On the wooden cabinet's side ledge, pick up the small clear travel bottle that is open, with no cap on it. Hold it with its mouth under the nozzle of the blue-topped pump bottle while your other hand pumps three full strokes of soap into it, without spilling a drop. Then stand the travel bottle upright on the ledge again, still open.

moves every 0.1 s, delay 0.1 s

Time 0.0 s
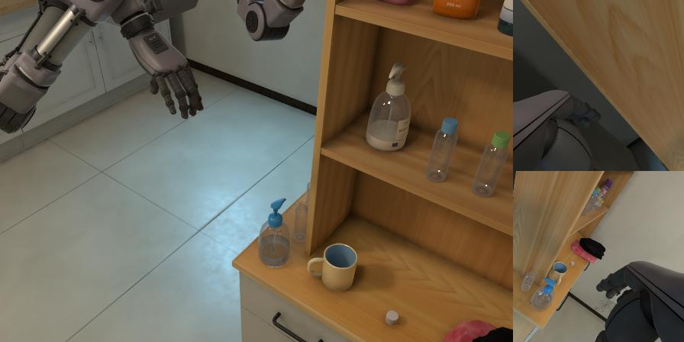C539 R456625464500600500579500439096t515488623i526605624m505606625r484606622l460602603e375623454 L563602512500600500421500561096t515512623i526395624m505394625r484394622l460398603e504618548

hold
B495500500
B482499500
B466498500
B455497500
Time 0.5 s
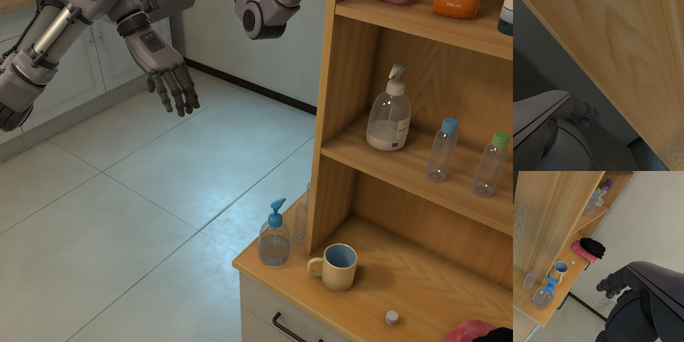C539 R453625466500600500579500439096t515488623i526605624m505606625r484606622l460602603e373623456 L560602515500600500421500561096t515512623i526395624m505394625r484394622l460398603e501618549

B455497500
B465497500
B481498500
B495495495
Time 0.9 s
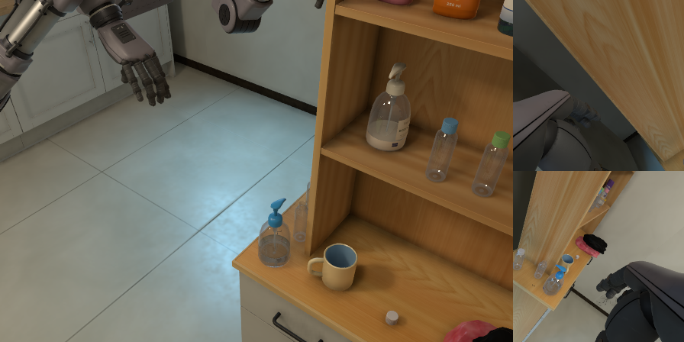C539 R437625476500600500579500439096t515488623i526605624m505606625r484606622l460602603e358623466 L544602525500600500421500561096t515512623i526395624m505394625r484394622l460398603e486618559

B500483484
B498468469
B494455456
B492447449
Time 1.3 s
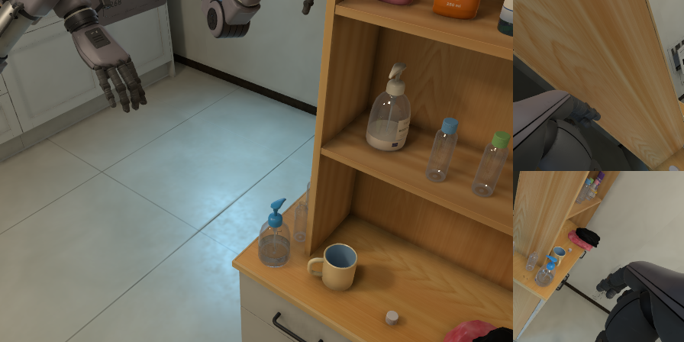C539 R419625465500600500574500433096t515488623i526605624m505606625r484606622l460602603e337623462 L529602504500600500426500567096t515512623i526395624m505394625r484394622l460398603e473618544

B492447450
B494454455
B495464464
B497479480
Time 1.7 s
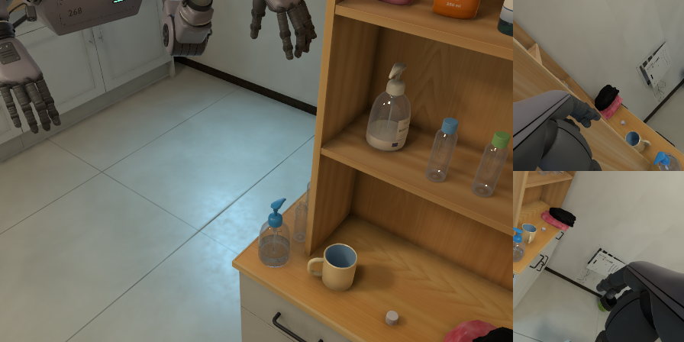C539 R385625450500600500564500423096t515488623i526605624m505606625r484606622l460602603e305623458 L501602473500600500436500577096t515512623i526395624m505394625r484394622l460398603e451618521

hold
hold
hold
hold
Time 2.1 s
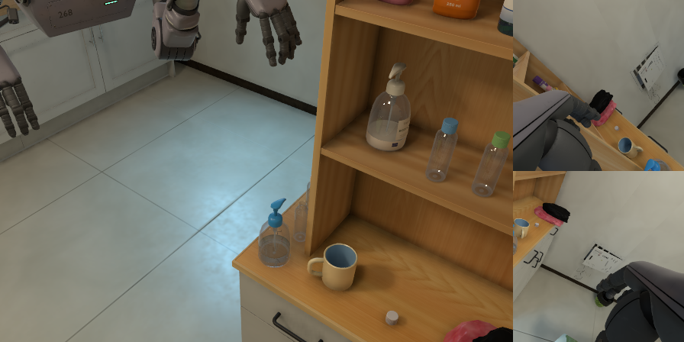C539 R383625449500600500563500423096t515488623i526605624m505606625r484606622l460602603e302623458 L499602472500600500437500577096t515512623i526395624m505394625r484394622l460398603e449618520

hold
hold
R503503499505505497500t500503501i500497501m500497500r500497500l500498501 L502506499498500501500t500497501i500503501m500503500r500503500l500502501
R506507498510510495500t500506501i499494501m500493500r501494500l501495502 L504513498495500501500t500494501i499506501m500507500r501507500l501505502
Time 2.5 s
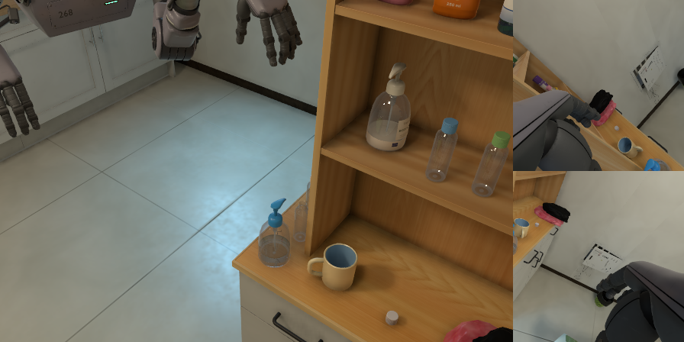C539 R384625449502600503561501421096t515488623i526605625m505606625r484606622l460602603e303624458 L499603472500600499437501577096t515512623i526395625m505394625r484394622l460398603e449619520

R509510498514515493500t500509501i499491501m500490500r501491500l502493503 L505519498493499502500t500491501i499509501m500510500r501510500l502507503
R510511498516518491500t500511501i499490500m500489500r501490500l501494503 L506522498492499502500t500489500i499510500m500511500r501510500l501506503
R512513497519521490500t500511500i499490500m500489500r501489500l501495503 L507527498491500503500t500489500i499510500m500511500r501510500l501505503
R514514497521523490500t500511500i499490500m500489500r501489500l501494503 L506530498490500503500t500489500i499510500m500511500r501511500l501506503
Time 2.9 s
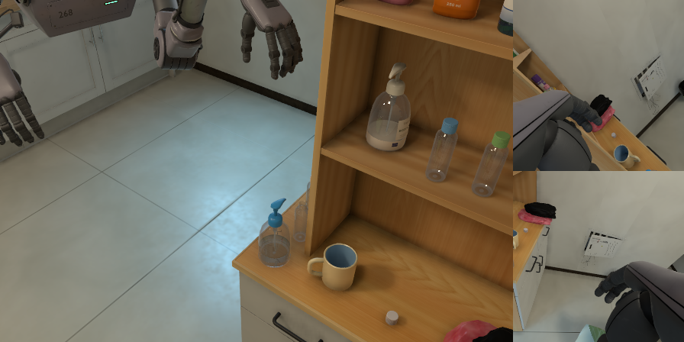C539 R389630449518595525539516409077t515500625i525593626m505593625r485594622l462594607e306630460 L501613470496599487436508577077t515499624i525407626m505407625r485406622l462406607e449629524

R516515498521524490500t500511500i499489500m500489500r501489500l502493502 L506530498490500503500t500489500i499511500m500511500r501511500l502507502
R517515498521525491500t500511500i499489500m500489500r501489500l502492502 L505532499490500503500t500494500i499509500m500505500r500505500l502508502
R517514497521524492500t500511500i499489500m500489500r501489500l502491501 L504531499489500503500t500495500i500504500m500505500r500505500l501505501
R517514497521524492500t500510500i499490500m500489500r501489500l502492499 L503531499489501503500t499500500i500500499m500501500r500504500l500502499
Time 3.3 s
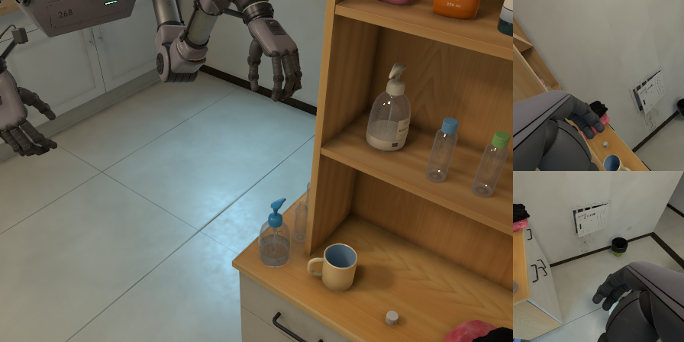C539 R397636448543579543509544410051t515514625i523579626m505580625r486580622l465582611e312638462 L503626469492595471436517575057t515490624i524418626m505416625r486416622l465418611e447643533

R518514498522525492500t500509500i499489500m500489500r501489500 L501531500490502502500t500491500i500503500m500503500l500501498
R518514498522525493500t500509500i499489500m500489500r501488500 L500531501490501503500t500499500i500501500m500501500r500501500l499496499
R519515498522526494500t500510500i499492500m500489500r501489500l501497499 L499532500489502503500t500498500i500502500r500501500l500498499
R520514499521525495500t500510500i499494500m500495500r500495500l501494500 L498532500489502503500m500501500l500502500
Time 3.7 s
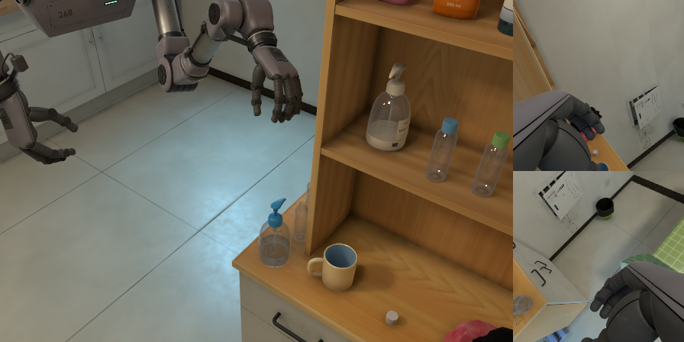C539 R406641448568558545484571432027t515525625i522566626m505566625r488566622l466577609e319646466 L503640468487589457437526573052t515486624i524420625m505418625r486419622l464415610e445655544

R521514499522525495500t500504500i500495500m500496500r500496500l502491500 L496532500489502503500
R521513499522525495500t500504500m500498500l502490500 L495531501489503504500
R520513499522525496500t500505498i500495498m500496499l502492500 L494531501488503504500
R522513499523525497500t500501500i500499500m500499500l500499500 L494532501487502504500
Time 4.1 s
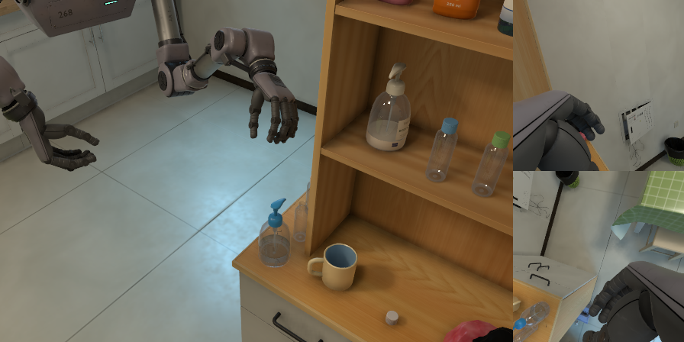C539 R416647447586539532470590469015t515531624i522561625m505562625r488562622l468565609e327653471 L501653468481580443438535570052t515486624i523420625m505419625r486420622l465419610e441664557

R522513499523525497500t500501500l501498500 L493531501486501505500
R523512500523525497500 L493529502485501506500
R523512501524525498500 L494526503485499506500
R523511501524524498500 L497523503486497506500
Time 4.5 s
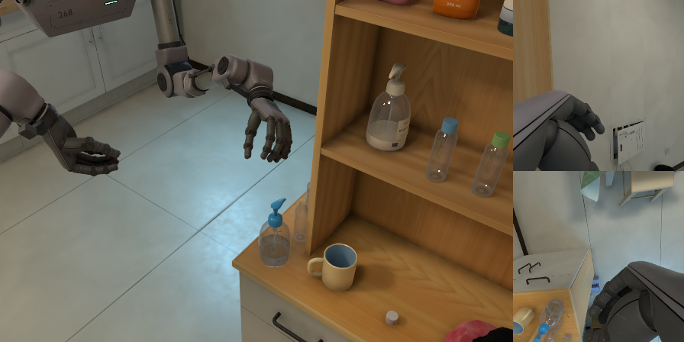C539 R427652446595528509471594515014t515532624i522561626m505561625r488562622l468564609e336659476 L498665468475564427436545562052t515486624i523420625m505419625r486420622l465419610e437671570

R524511500524524499500 L498519503486496506500
R525511501525524499500 L500517504486495506500
R525509502524523499500 L503514505487494505500
R525509502524524500500 L505512506487492505500
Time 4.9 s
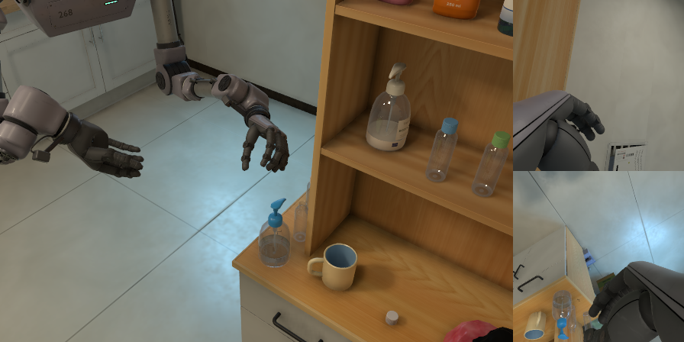C539 R436656446595528488482584552014t515532624i522561626m505561625r488562622l469563609e344662480 L498671469475548416429550549052t515486624i523420625m505419625r486420622l465419610e435673576

R525508503525524500500 L507510506488491506500
R526508503525523500500 L508509506489491506500
R527508503525523500500 L509508506490490506500
R527507503526523501500 L510507507491489506500
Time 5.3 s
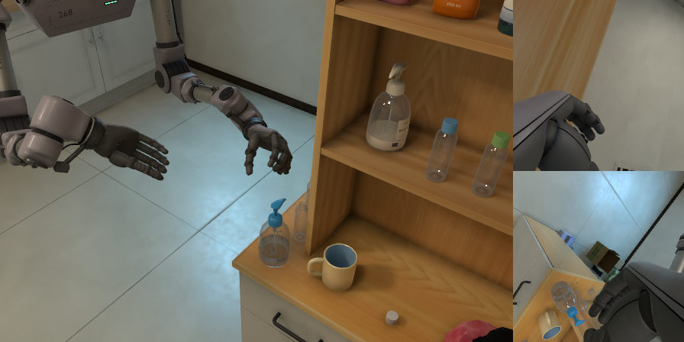C539 R449660446585539465510554584014t515532624i522561626m505561625r488562622l469563609e357665487 L502675471486528405418550527052t515486624i523420625m505419625r486420622l465419610e433675583

R527507504526523501500 L510507508492488506500
R528506504525522501500 L511506508492488506500
R529506504526523501500 L512507508492488507500
R529505504526523501500 L512507508493488507500
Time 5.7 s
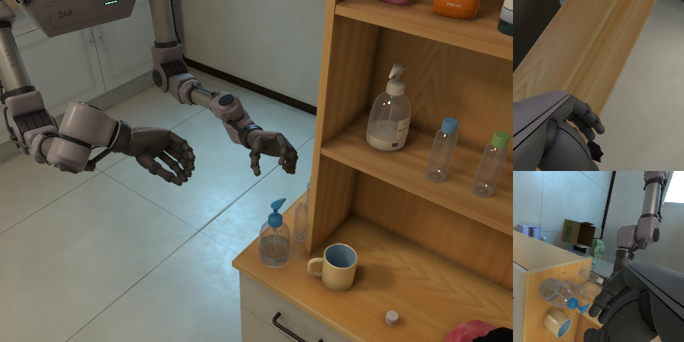C539 R461664448570557457540519590014t515532624i522561626m505561625r488562622l469563609e367664492 L507678475502515401410544505052t515486624i523420625m505419625r486420622l465419610e431675585

R528505504525522500500 L511507508494488507500
R529505504525522501500 L510508508495488508500
R530506504526522501500 L510508508495487508500
R530505503525522501500 L509507507496487508500
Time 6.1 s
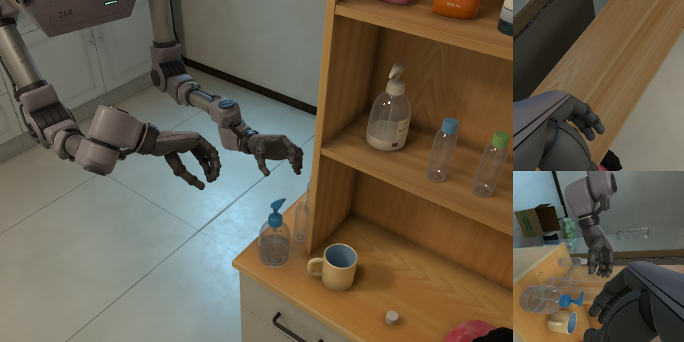C539 R472667449556572460565491575014t515532624i522561626m505561625r488562622l469563609e374662494 L512681478517509402407534487052t515486624i523420625m505419625r486420622l465419610e430675584

R529506503525523501500 L508508506496488509500
R531507503525523500500 L508509507497488510500
R531508502524523500500 L506508506497489510500
R529509501524523501500 L504508506497490510500
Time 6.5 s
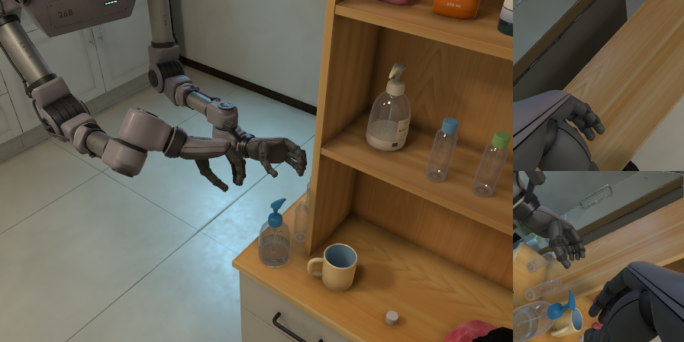C539 R486671451542588476588468536014t515532624i522561626m505561625r488562622l469563609e385658497 L517684482536507407408518466052t515486624i523420625m505419625r486420622l465419610e428675582

R527509500521522500500 L503509504498490510500
R523509500518519500500 L502508503499492509500
R518509499514516500500 L500506502499494507500
R514507499511513499500 L500504502499495506500
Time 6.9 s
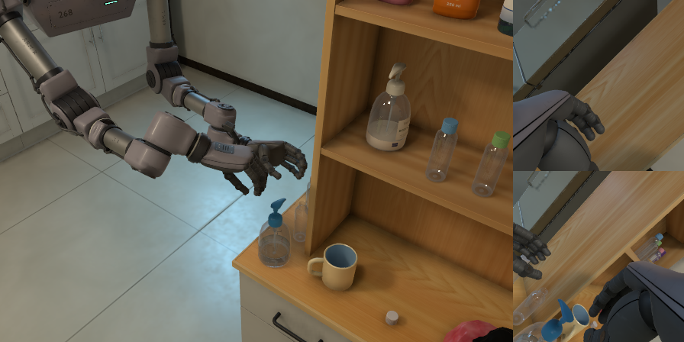C539 R497675452536593491593464499014t515532624i522561626m505561625r488562622l469563609e391653497 L518688484546510412411504454052t515486624i523420625m505419625r486420622l465419610e427675581

R510505500508509499500 L500503501500497504500
R507504500505506500500 L500502500500498503500
R503502499502503500500
hold
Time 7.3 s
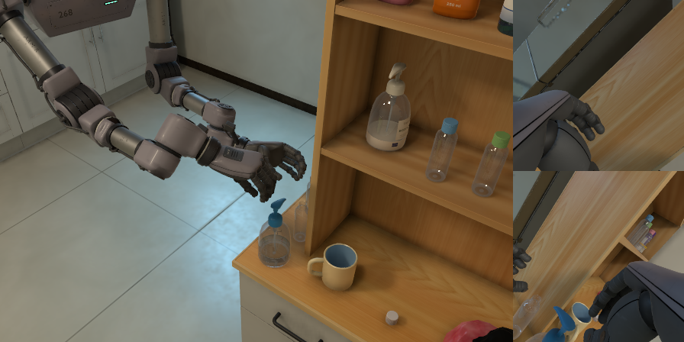C539 R500677452536593495592464487014t515532624i522561626m505561625r488562622l469563609e393652497 L518689484549512413413500451052t515486624i523420625m505419625r486420622l465419610e426674580

hold
hold
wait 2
L508506489499500499500
L515511478498501499500
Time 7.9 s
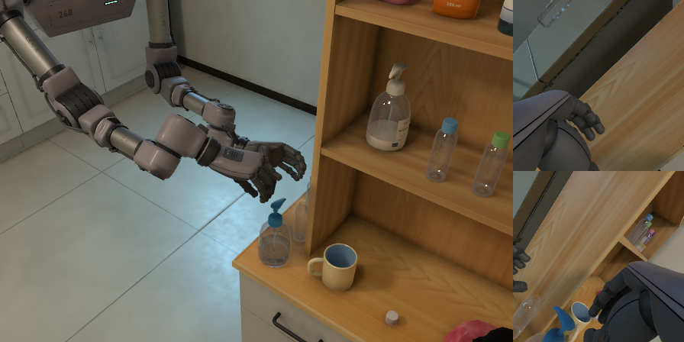C539 R500677452536593495592464487014t515532624i522561626m505561625r488562622l469563609e393652497 L519690483549511413413500451052t515486624i523420625m505419625r486420622l465419610e428674578

L518511472498501499500
L517515476499501499500
L511525485
L504535495
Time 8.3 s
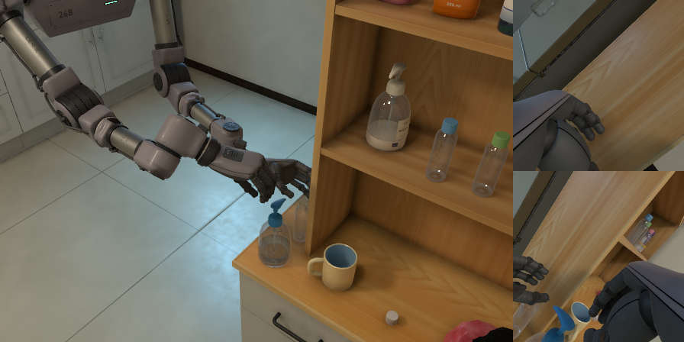C539 R500677452536593495592464487014t515532624i522561626m505561625r488562622l469563609e393652497 L526697473547508412412501453052t515486624i523420625m505419625r486420622l465419610e437669565

L499539500500499501500
L499537500
L500528500
L500517500
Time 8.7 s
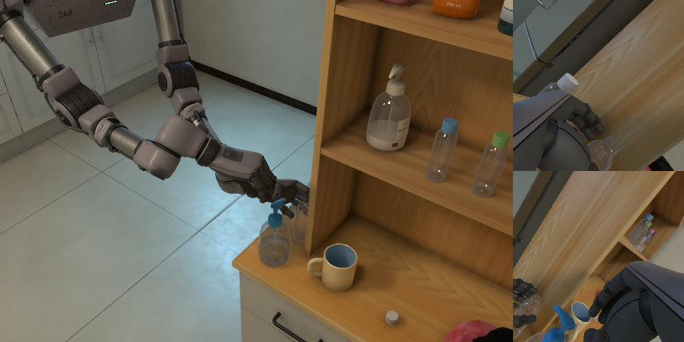C539 R500677452536593495592464487014t515532624i522561626m505561625r488562622l469563609e393652497 L526711473547508412412500453052t515486624i523420625m505419625r486420622l465419610e441665558

L499510500
hold
L500501500
hold
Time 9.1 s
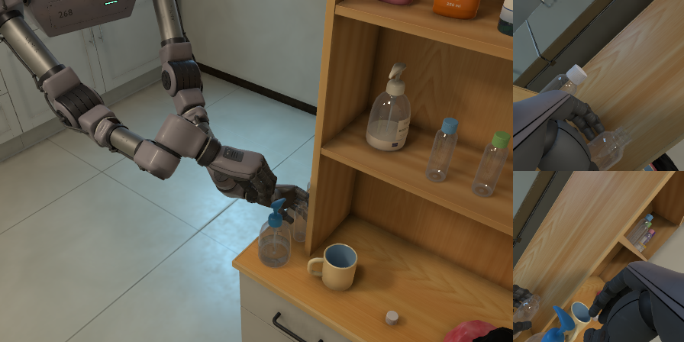C539 R500677452536593495592464487014t515532624i522561626m505561625r488562622l469563609e393652497 L526715473548509413412500452052t515486624i523420625m505419625r486420622l465419610e445661553

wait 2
Lt500497500i500503500m500504500r500504500l500502500
Lt500495500i500505500m500505500r500505500l501503500
Lm500505500r500505500l501503500
Lt500496500i500504500m500505500r500505500l501503500
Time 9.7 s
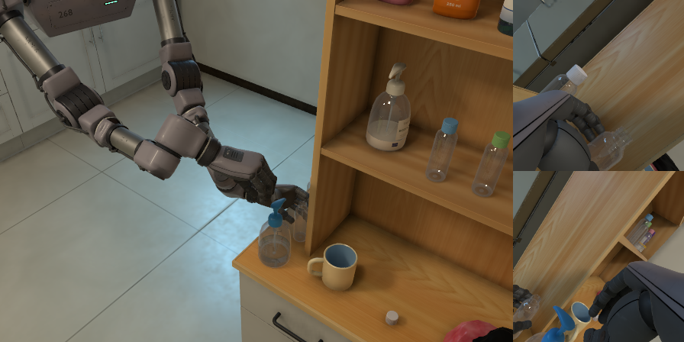C539 R500677452536593495592464487014t515532624i522561626m505561625r488562622l469563609e393652497 L526715473548509413412500452045t515483624i523424625m505423625r487424622l465421610e445661553

Lt500496500i500504500m500505500r500505500l501503500
Lt500496500i500504500m500505500r500505500l501503500
Lt500496500i500504500m500505500r500505500l501503500
Lt500496500i500504500m500505500r500505500l501504500
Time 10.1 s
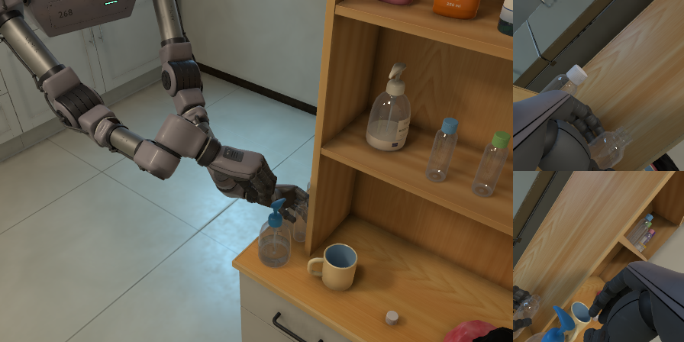C539 R500677452536593495592464487014t515532624i522561626m505561625r488562622l469563609e393652497 L526715473548509413412500452037t515480624i523428625m505428625r487429622l466425610e445661553

Lt500501500i500504500m500500499r500505500
Lt500499499i500499500m500501499r500501500l501504500
Lt500493499i500501500m500502500r500501500l501506500
Lt501488498i500503499m500503500r500502499l501506500
